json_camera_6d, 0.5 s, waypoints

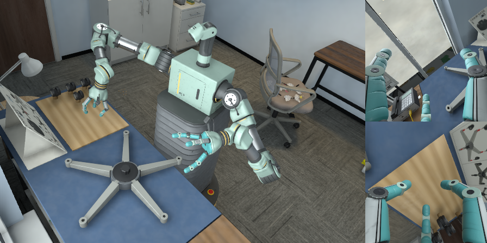R -459 -58 1526, -37 75 55, -87 -48 7, 68, tips 0 -42 146, 36 21 147, -36 21 147. L 4 106 1100, -92 24 -32, -40 -62 68, 142, tips 0 82 147, 71 -41 147, -71 -41 147. Base. Camera 1172, 12 -74 -66
{"right": {"position": [-0.459, -0.058, 1.526], "rotation": [-0.317, 0.453, -0.833, -0.874, -0.480, 0.072], "gripper": 0.068, "thumb": [0.000, -0.042, 0.146], "index": [0.036, 0.021, 0.147], "middle": [-0.036, 0.021, 0.147]}, "left": {"position": [0.004, 0.106, 1.100], "rotation": [0.037, -0.749, -0.662, -0.397, -0.619, 0.678], "gripper": 0.142, "thumb": [0.000, 0.082, 0.147], "index": [0.071, -0.041, 0.147], "middle": [-0.071, -0.041, 0.147]}, "base": [0.000, 0.000, 0.000]}

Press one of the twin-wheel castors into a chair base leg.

{"right": {"position": [-0.582, -0.188, 1.655], "rotation": [-0.689, 0.400, -0.604, -0.617, -0.762, 0.198], "gripper": 0.068, "thumb": [0.000, -0.042, 0.147], "index": [0.036, 0.021, 0.147], "middle": [-0.036, 0.021, 0.147]}, "left": {"position": [0.004, 0.106, 1.100], "rotation": [0.037, -0.748, -0.663, -0.397, -0.619, 0.677], "gripper": 0.142, "thumb": [0.000, 0.082, 0.147], "index": [0.071, -0.041, 0.147], "middle": [-0.071, -0.041, 0.147]}, "base": [0.000, 0.000, 0.000]}
